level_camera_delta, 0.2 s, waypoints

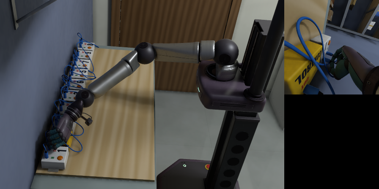R -300 1018 964, -85 43 -29, 32 -1 -95, 0, tips 16 40 106, 19 55 107, 7 45 63, -10 42 56, -22 41 51. Base. Camera 1111, 5 61 79, 100 -7 0

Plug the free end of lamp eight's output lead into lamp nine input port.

R503502500501500499501t501493511i498510513m500499507r500499504l500499503 B500500500
